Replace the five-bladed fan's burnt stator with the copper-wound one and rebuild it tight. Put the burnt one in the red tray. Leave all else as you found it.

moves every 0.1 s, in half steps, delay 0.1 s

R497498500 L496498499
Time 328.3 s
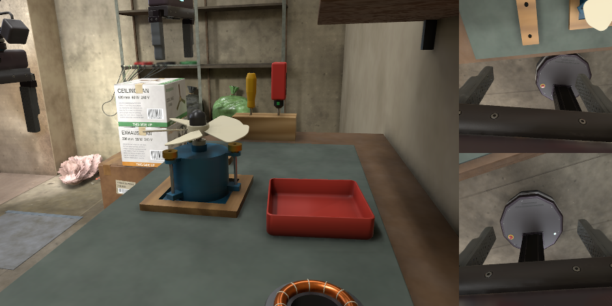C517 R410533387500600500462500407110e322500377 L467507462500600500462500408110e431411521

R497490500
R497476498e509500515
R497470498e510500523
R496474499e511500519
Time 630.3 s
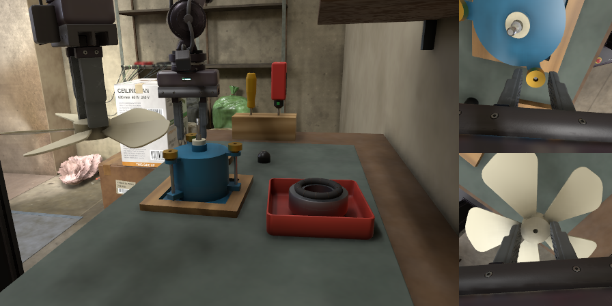C517 R459520355500600500555500417038e408428308 L478544427500600500400500496034e470449496

L499498502500416500500
L499498502500440500466
L496500502500464500500e500502497
Le506486492
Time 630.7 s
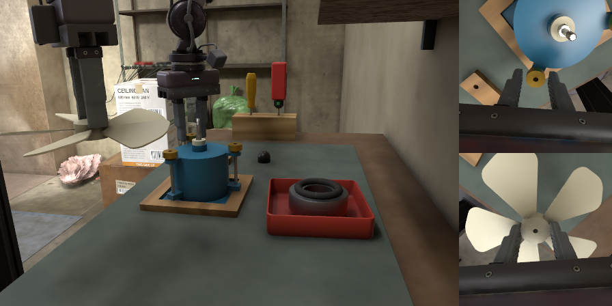C517 R459521355500600500555500417038e408428308 L478544427499600500424500435034e470450496

L499498502498518499500e509476492
L499498502500546500500
L498498503500574500500
L498498503500594500500
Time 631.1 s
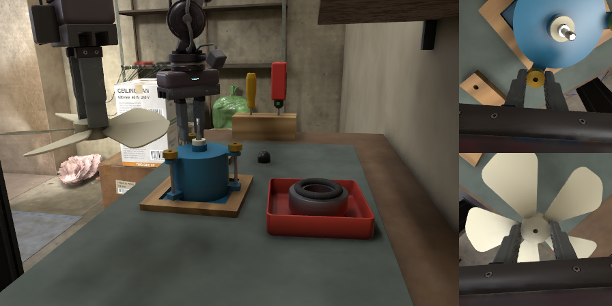C517 R459521355500600500555500417038e408428308 L478544427500600500412500452022e471446495

L498498503500602500500e510470487
L498498503500604500500
L498498503500604500500
L498498503499604502500
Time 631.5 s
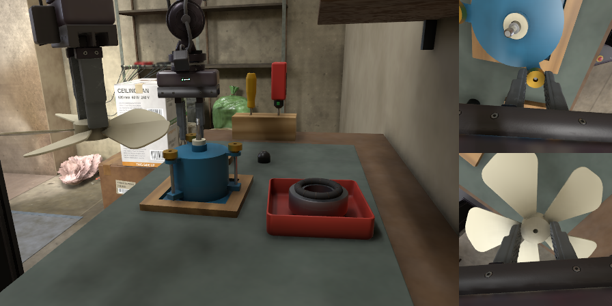C517 R459521355500600500555500417038e408428308 L478544427500600501402500518022e473441493

L498498503499606502500
L498498503500606500500
L498498503500604500500
L498498503500604500500
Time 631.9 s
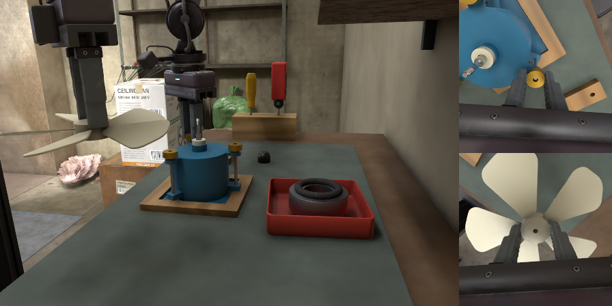C517 R459521355500600500555500417038e408428308 L478544427500600500453500588022e474434490

L498498503500606500500
L498498503500606500500e504468472
L498498503500606500500e502476481
L498498503500606500500e500494497
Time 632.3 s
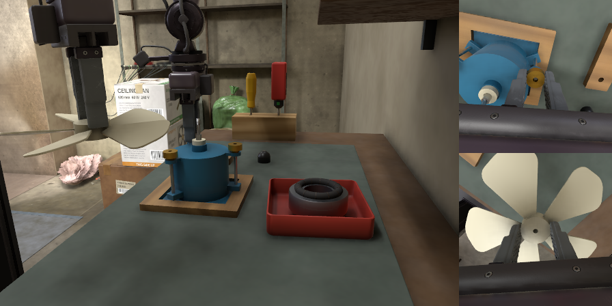C517 R459521355500600500555500417038e408428308 L478544427500600500531500595022e475428486

L498498503500606500500e500504497
L498498503500606500500e500500497
L498498503500606500500e500498497
L498498503500606500500e501498493
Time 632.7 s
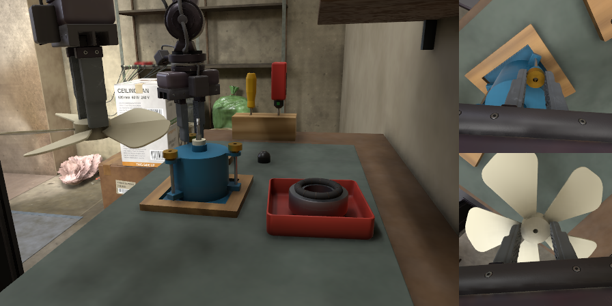C517 R459521355500600500555500417038e408428308 L478544427500600500590500544022e475428486

L498498503500608500500e500498497
L498498503499610502500e500506500
L499498502499608502500e500498497
L498498503500602500500e501500493
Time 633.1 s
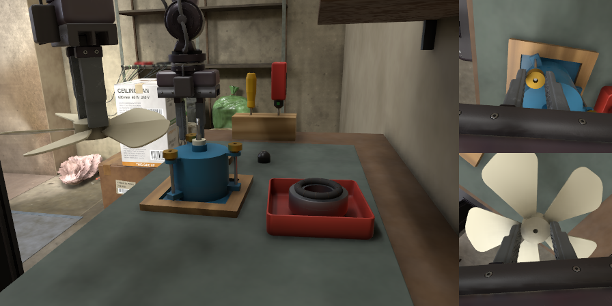C517 R459521355500600500555500417038e408428308 L478544427500600500597500475024e475428486

L497498500500584500500
L496498502500564500500
L496498502500536500500
hold
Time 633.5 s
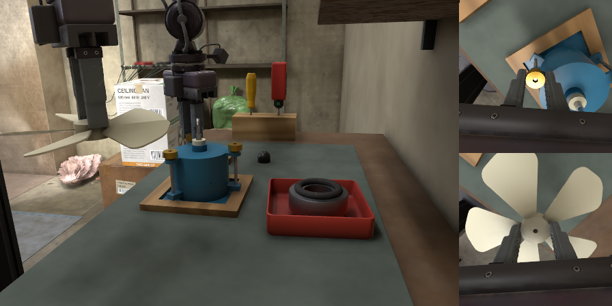C517 R459521355500600500555500417038e408428308 L478544427500600500561500421024e475426484

hold
L498498503499498502513
L498498503500494500500
hold
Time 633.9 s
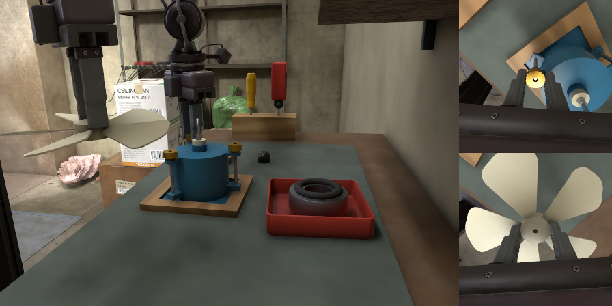C517 R459521355500600500555500417038e408428308 L478544427500600500560500420024e475426484

hold
hold
hold
hold
hold
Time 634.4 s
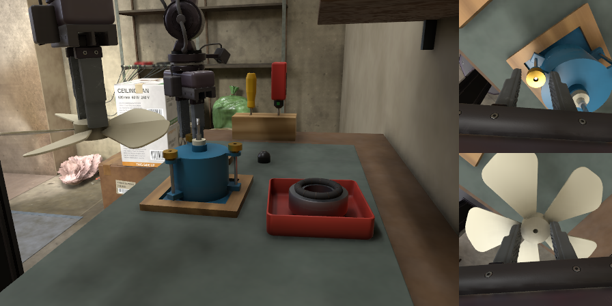C517 R459521355500600500555500417038e408428308 L478544427500600501562500421037e475426484

L498486503500490500500
L499472502500480500500
L505462497500472500500
L512458491500468500500
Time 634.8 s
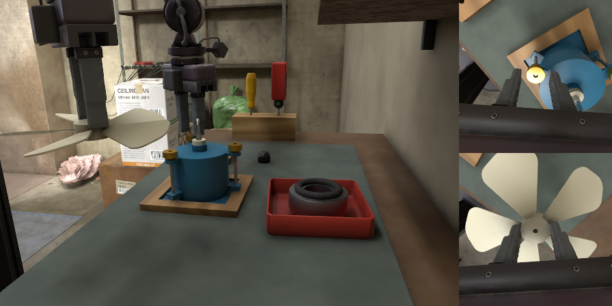C517 R459521355500600500555500417038e408428308 L478540427500600501570501428037e475425485

L521458483498466499500
L526464477500464500500
L530468475500464500500
L531472473500464500500
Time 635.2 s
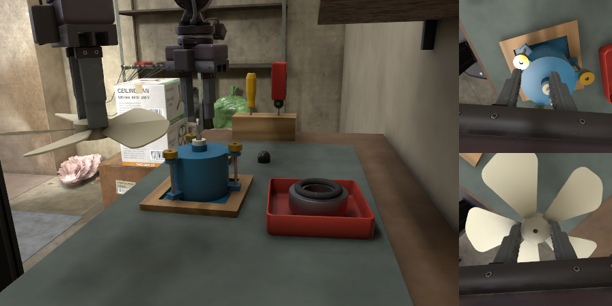C517 R459521355500600500555500417038e408428308 L485531422500600500588500453037e475423484

L532478472500464500500
L533486470500464500500
L535494469498464499500
L533502470498464499500
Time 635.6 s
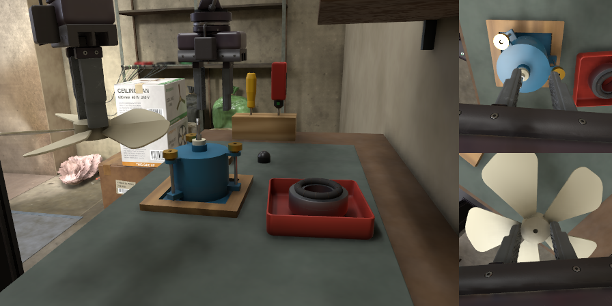C517 R459521355500600500555500417038e408428308 L493528414500600500598500479037e474424478

L531516473500464500500
L526530477500466500500
L517540485500466500500
L511544493500464497500
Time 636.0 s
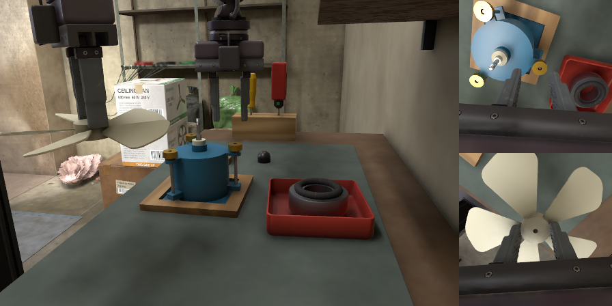C517 R459521355500600500555500417038e408428308 L499534409499600500600501507037e473431470

L504544498500466497500
L500540503500472500500
L498530503500480500500
L498520503498486499500
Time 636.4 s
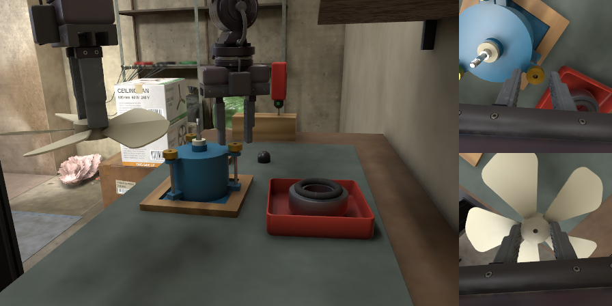C517 R459521355500600500555500417038e408428308 L500543408499600501596501528037e471438467

L498508503498492499500
L498500503
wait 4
L499496502
hold
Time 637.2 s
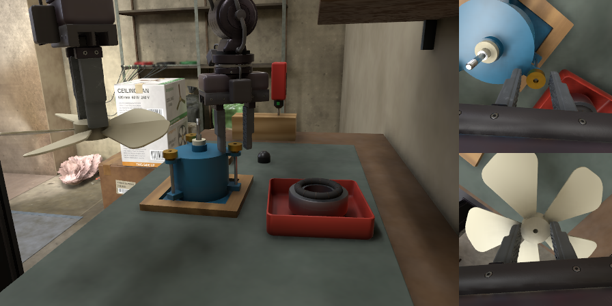C517 R459521355500600500555500417038e408428308 L499544408500600500595500532037e471439467

hold
hold
L498498503500476500500
L498498503500450500500
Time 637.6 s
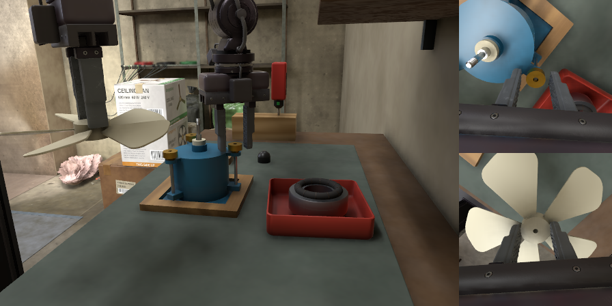C517 R459521355500600500555500417038e408428308 L500544408500600500594500534037e471439467

L498500503500432500500
L498500503500418500500
L498498503500412500500
L496498505500412500500
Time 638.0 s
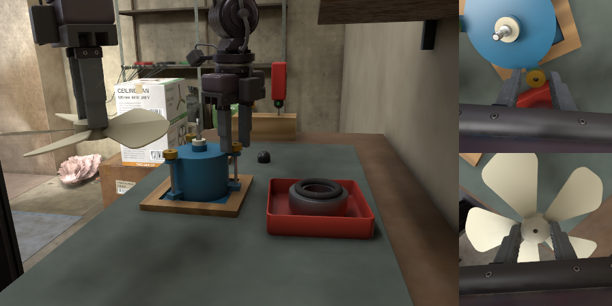C517 R459521355500600500555500417038e408428308 L500544408499600500554500584037e470444469

L498498503501410498500
L498498503501410498500
L496500502500410500500
L498498503500410500500
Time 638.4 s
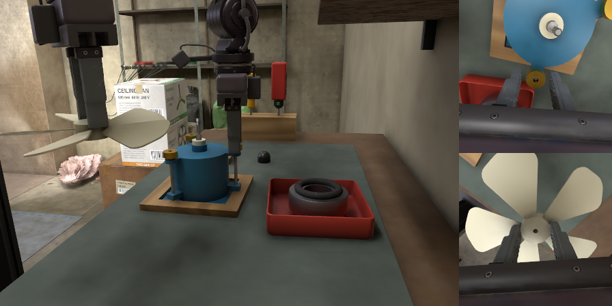C517 R459521355500600500555500417038e408428308 L500544408500600500488500599037e469449470

L498498503500412500500
L498498503500414500500
L498498503500426500500
L498498503500442500463
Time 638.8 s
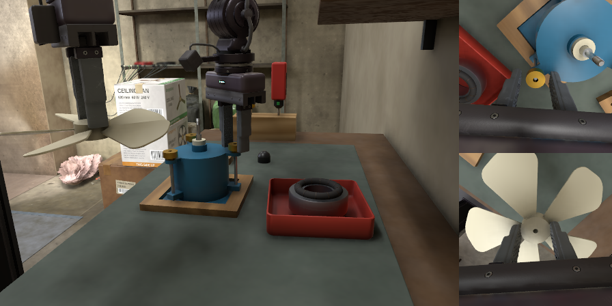C517 R459521355500600500555500417038e408428308 L500544408500600500436500577037e468452471

L498498503500464500500
hold
L498498503500518500500
L498498503500546500500
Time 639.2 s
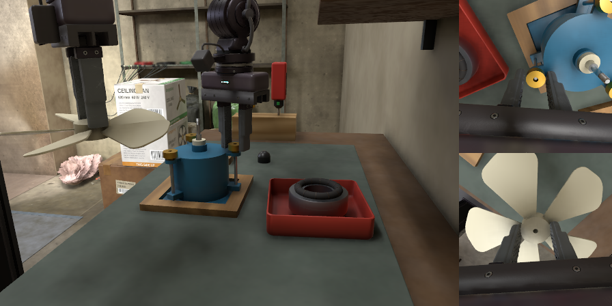C517 R459521355500600500555500417038e408428308 L500544408499600500422499562024e467454471

L498498503500574500500
L498498503498596499500
L498498503498604499500
L498498503500606500500
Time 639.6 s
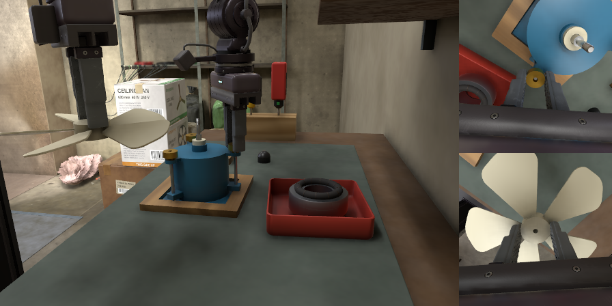C517 R459521355500600500555500417038e408428308 L500544408500600500481500598024e469450470

L498498503500606500500e505472484
L498498503500604500500
L498498503500604500500
L498498503500604500500
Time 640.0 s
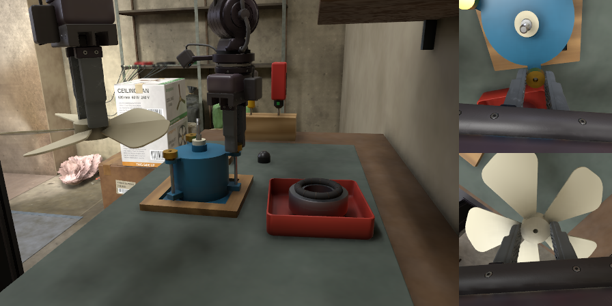C517 R459521355500600500555500417038e408428308 L500544408500600500558500581024e470444469

L498498503500604500500
L498498503500606500500
L498498503500606500500
L498498503499606502500
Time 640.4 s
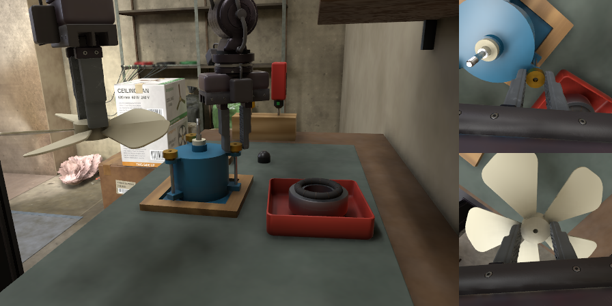C517 R459521355500600500555500417038e408428308 L500544408500600501599500514024e471438467

L498498503499606502500
L498498503498602499500
L498498503498584499500
L498498503500562500500
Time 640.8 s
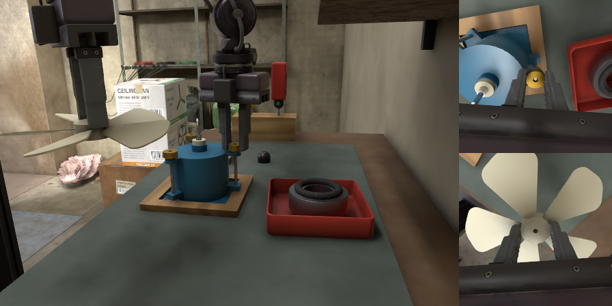C517 R459521355500600500555500417038e408428308 L500544408500600500583500444023e471433464

L496498502500534500500
L496498502500512500500
hold
hold
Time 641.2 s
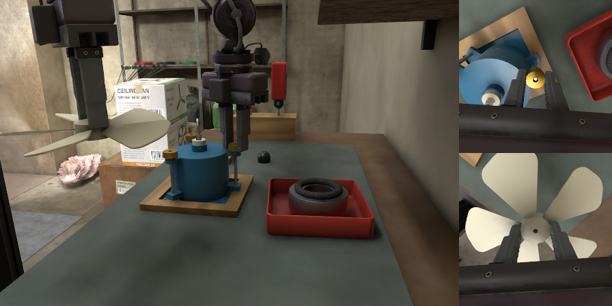C517 R459521355500600500555500417038e408428308 L500544408500600500574500433023e471431463

L498498503500498500514
L498498503500496500500
L498498503500496500500
hold
L498498503
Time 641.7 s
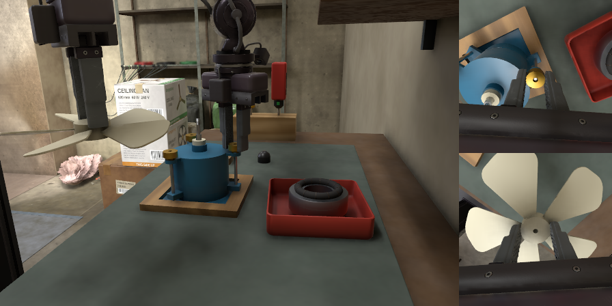C517 R459521355500600500555500417038e408428308 L500544408500600500576500435036e471432463

hold
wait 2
L498484503500490500500
L499472504500482500507
L504472518498476499500
